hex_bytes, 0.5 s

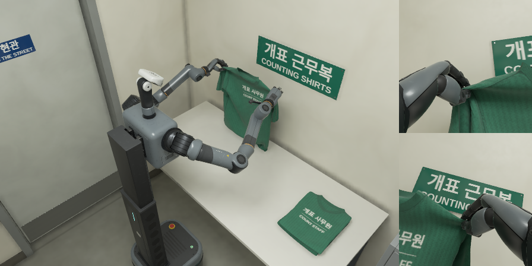R 407 1128 1644, 29 53 79, 55 -77 32, 0, tips 16 45 121, 24 56 125, 6 56 125, -13 50 121. L 130 1123 1957, 85 48 23, -21 70 -69, 0, tips 18 -40 122, 24 -56 125, 6 -55 125, -13 -49 121. Base. Camera 1668, -2 65 76, 100 4 0

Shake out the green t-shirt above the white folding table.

7B44217659307E9824FF48008008008008008008008008008008008006CCBA47226CF816840FFF800800800800800800800800800800800800800800800
